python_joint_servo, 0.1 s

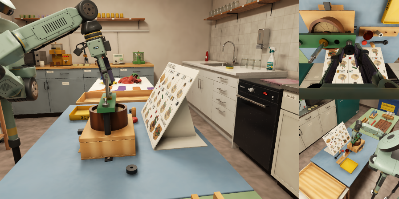R joints 93 107 -55 108 -68 103 -148, 595 -230 223, 25 -3 -97, 14 99 0, 30. Torso joints 595. Base. Camera 545 -1021 337, 25 94 -25, 96 -26 -1
arm.servo_j([1.626, 1.873, -0.960, 1.878, -1.196, 1.802, -2.584])
arm.gripper.move(0.030)
torso.move(0.595)
base.move(0.000, 0.000, 0.000)

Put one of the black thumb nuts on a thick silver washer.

arm.servo_j([1.627, 1.867, -0.963, 1.885, -1.199, 1.798, -2.582])
arm.gripper.move(0.024)
